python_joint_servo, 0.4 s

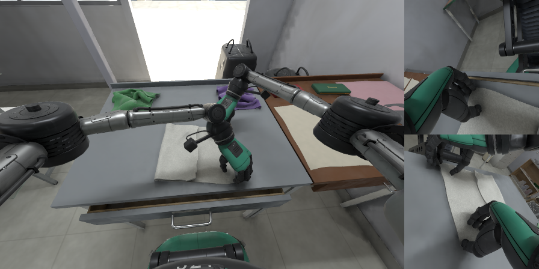R joints 81 26 -80 54 113 -93 -106, 533 -130 817, -2 2 -100, -67 74 3, 32, tips 15 22 124, 21 70 126, 5 70 125, -13 70 121, -27 72 109. L joints 84 11 -95 89 113 -65 -71, 334 -124 817, -2 -2 -100, 75 66 -3, 32, tips 15 -23 125, 21 -69 126, 4 -70 125, -12 -70 122, -28 -73 110. Torso joints 220. Base. Head -5 42. Camera 147 -7 1265, 63 -6 -77, -9 -100 1
right.servo_j([1.417, 0.456, -1.395, 0.936, 1.975, -1.632, -1.854])
right.gripper.move(0.032)
right.move_thumb(0.015, 0.022, 0.124)
right.move_index(0.021, 0.070, 0.126)
right.move_middle(0.005, 0.070, 0.125)
right.move_ring(-0.013, 0.070, 0.121)
right.move_little(-0.027, 0.072, 0.109)
left.servo_j([1.472, 0.200, -1.658, 1.547, 1.965, -1.133, -1.232])
left.gripper.move(0.032)
left.move_thumb(0.015, -0.023, 0.125)
left.move_index(0.021, -0.069, 0.126)
left.move_middle(0.004, -0.070, 0.125)
left.move_ring(-0.012, -0.070, 0.122)
left.move_little(-0.028, -0.073, 0.110)
torso.move(0.220)
base.move(0.000, 0.000, 0.000)
head.move(-0.087, 0.734)

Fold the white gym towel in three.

right.servo_j([1.409, 0.462, -1.394, 0.957, 1.976, -1.624, -1.843])
right.gripper.move(0.019)
right.move_thumb(0.015, 0.028, 0.124)
right.move_index(0.021, 0.061, 0.126)
right.move_middle(0.004, 0.062, 0.125)
right.move_ring(-0.013, 0.063, 0.121)
right.move_little(-0.027, 0.065, 0.109)
left.servo_j([1.467, 0.207, -1.654, 1.535, 1.971, -1.142, -1.251])
left.gripper.move(0.016)
left.move_thumb(0.015, -0.031, 0.125)
left.move_index(0.021, -0.059, 0.126)
left.move_middle(0.004, -0.062, 0.125)
left.move_ring(-0.012, -0.062, 0.121)
left.move_little(-0.028, -0.065, 0.110)
head.move(-0.088, 0.736)
